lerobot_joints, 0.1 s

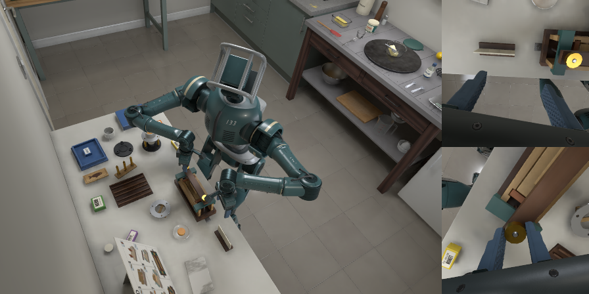R joints 79 26 -84 129 -97 98 163, 288 -51 148, 0 0 -100, 86 50 0, 30. L joints 119 62 -112 124 -77 86 -150, 370 246 222, 1 0 -100, -49 -87 0, 80. Torso joints 416. Base. Camera 981 613 1449, -53 -37 -76, -64 76 9
{"right_j1.pos": 79.2, "right_j2.pos": 25.6, "right_j3.pos": -83.5, "right_j4.pos": 129.3, "right_j5.pos": -96.6, "right_j6.pos": 97.7, "right_j7.pos": 162.5, "right_grip.pos": 27, "left_j1.pos": 119.4, "left_j2.pos": 61.6, "left_j3.pos": -111.9, "left_j4.pos": 123.5, "left_j5.pos": -76.6, "left_j6.pos": 85.9, "left_j7.pos": -150.5, "left_grip.pos": 73, "t1.pos": 415.6, "forward.pos": 0.0, "left.pos": 0.0, "turn_left.pos": 0.0}

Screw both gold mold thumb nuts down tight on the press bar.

{"right_j1.pos": 79.0, "right_j2.pos": 25.5, "right_j3.pos": -83.4, "right_j4.pos": 129.1, "right_j5.pos": -96.7, "right_j6.pos": 97.7, "right_j7.pos": 165.4, "right_grip.pos": 16, "left_j1.pos": 119.4, "left_j2.pos": 61.5, "left_j3.pos": -111.9, "left_j4.pos": 123.5, "left_j5.pos": -76.6, "left_j6.pos": 85.8, "left_j7.pos": -150.5, "left_grip.pos": 73, "t1.pos": 415.7, "forward.pos": 0.1, "left.pos": 0.3, "turn_left.pos": 0.0}
